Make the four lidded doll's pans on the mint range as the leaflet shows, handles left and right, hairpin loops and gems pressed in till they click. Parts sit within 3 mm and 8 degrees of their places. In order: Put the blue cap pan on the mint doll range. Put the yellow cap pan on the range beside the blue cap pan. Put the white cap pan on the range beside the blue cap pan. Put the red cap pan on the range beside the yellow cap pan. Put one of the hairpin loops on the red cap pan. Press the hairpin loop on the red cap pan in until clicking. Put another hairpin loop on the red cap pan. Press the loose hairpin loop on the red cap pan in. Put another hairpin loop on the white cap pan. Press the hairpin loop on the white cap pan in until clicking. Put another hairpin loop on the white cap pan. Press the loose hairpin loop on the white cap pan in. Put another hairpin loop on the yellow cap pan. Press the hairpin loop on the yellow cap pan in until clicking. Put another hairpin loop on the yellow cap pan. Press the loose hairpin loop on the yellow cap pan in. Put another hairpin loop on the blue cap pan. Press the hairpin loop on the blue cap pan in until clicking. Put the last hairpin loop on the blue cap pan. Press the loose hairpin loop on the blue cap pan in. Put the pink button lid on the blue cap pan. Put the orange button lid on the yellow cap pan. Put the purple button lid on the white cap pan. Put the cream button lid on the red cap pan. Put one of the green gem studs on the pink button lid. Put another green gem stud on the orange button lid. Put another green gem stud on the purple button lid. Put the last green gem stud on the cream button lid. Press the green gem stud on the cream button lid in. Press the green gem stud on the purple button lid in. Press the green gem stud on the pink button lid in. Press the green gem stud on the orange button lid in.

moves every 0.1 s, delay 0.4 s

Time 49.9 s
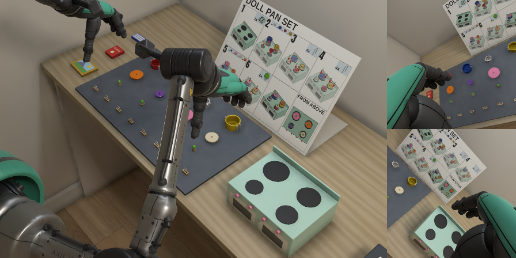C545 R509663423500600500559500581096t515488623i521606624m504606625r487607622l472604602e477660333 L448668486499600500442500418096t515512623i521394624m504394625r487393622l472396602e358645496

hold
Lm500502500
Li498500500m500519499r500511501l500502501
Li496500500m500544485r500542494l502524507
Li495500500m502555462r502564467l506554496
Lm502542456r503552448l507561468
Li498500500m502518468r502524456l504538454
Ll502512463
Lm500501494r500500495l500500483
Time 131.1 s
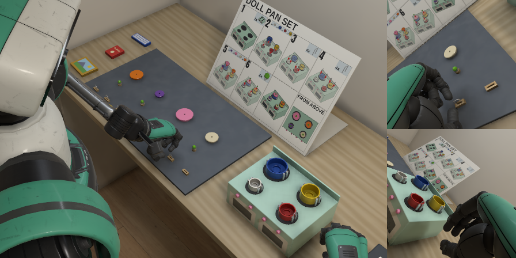C545 R568720383504587550507450586012t515533624i521560625m504561625r488561622l472563609e489702314 L482745471505600505428507431004t517467607i518439608m506456574r490459566l478461560e394672496

L500504500
hold
hold
Lt500498500i500503500
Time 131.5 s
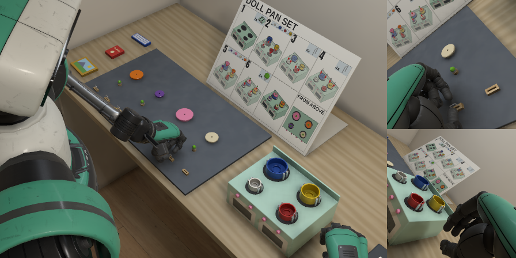C545 R568720383504587550507450586012t515533624i521560625m504561625r488561622l472563609e489702314 L484750473505600505429507430004t517467607i518439608m506456574r490459566l478461560e395675495

Lt500495500i500505500
hold
Li501505500
Li501505500
Li500505500
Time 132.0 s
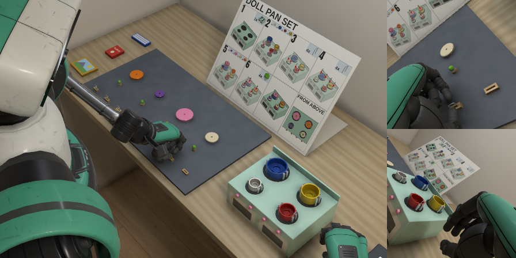C545 R568720383504587550507450586012t515533624i521560625m504561625r488561622l472563609e489702314 L484751473505600505429507430003t517466607i518440608m506456574r490459566l478461560e395675495

Lt500499500i500504500
Lt500496500
Lt500500499i500501499
Lt501499498i501502498m500500499r500500499l501500499
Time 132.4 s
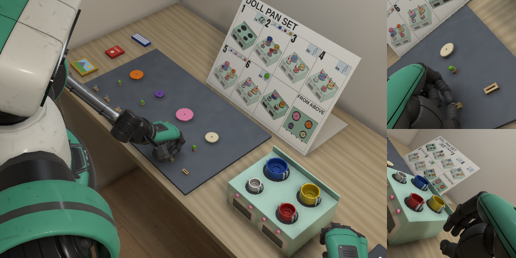C545 R568720383504587550507450586012t515533624i521560625m504561625r488561622l472563609e489702314 L484750473505600505429507430000t517462607i519446608m506456574r490459566l478461560e395675495

Lm500500498r500500498l501500498
Lt500498499i500503499m500500497
L500500500t500498500r500500498l500500498
Lm500500498
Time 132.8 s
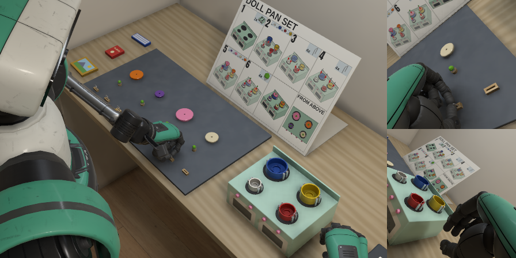C545 R568720383504587550507450586012t515533624i521560625m504561625r488561622l472563609e489702314 L484750473505600505429507430000t517462606i519448608m506456574r490459565l478461559e395675495

hold
L500499500
L500496500
L500492500500501500500
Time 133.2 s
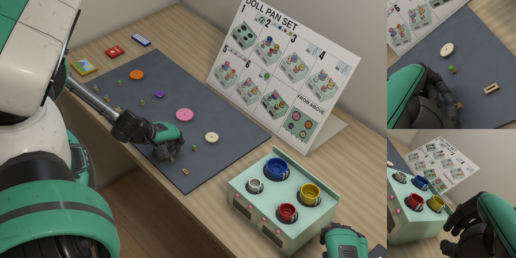C545 R568720383504587550507450586012t515533624i521560625m504561625r488561622l472563609e489702314 L484751473505600505429507430000t517462606i519449608m506456571r490460563l479461557e395675495

L500487500500504500500
L501483499500507500500
L507478495500511500500
L513476490500515500500
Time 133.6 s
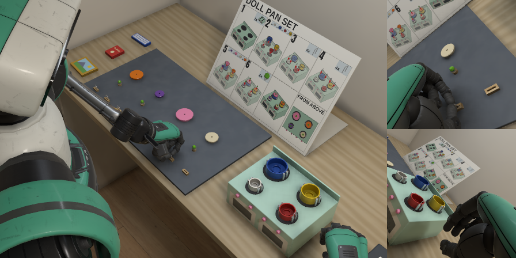C545 R568720383504587550507450586012t515533624i521560625m504561625r488561622l472563609e489702314 L485749473505600505429507430000t517462607i519449608m506456570r490460563l479461557e395675495

L520477484500517500500
L526479479500518499500
L529481477499518499500
L529482477499518500500
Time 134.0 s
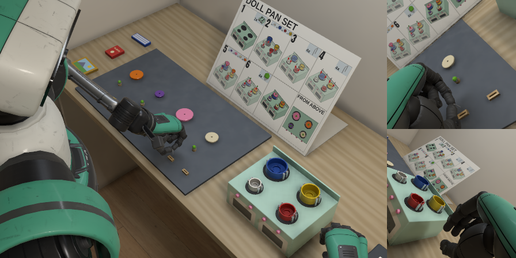C545 R568720383504587550507450586012t515533624i521560625m504561625r488561622l472563609e489702314 L487741472506600504420507440000t517462607i519449608m506456570r490460563l479461557e395669498

L528482478500518500500
L528481477500518499500
L529482477499518499500
L529483477499518499500
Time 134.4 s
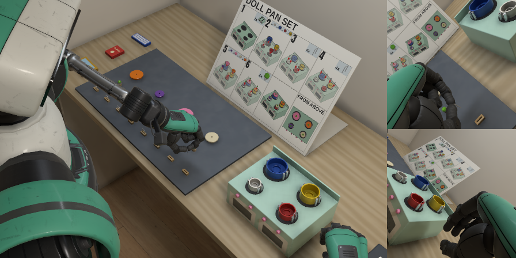C545 R568720383504587550507450586012t515533624i521560625m504561625r488561622l472563609e489702314 L498733462506600502407507463000t517462607i519449608m506456570r490460563l479461557e399671498

L530486477500518499500
L530489476500518500500
L530492475500518500500
L530495475499518499500
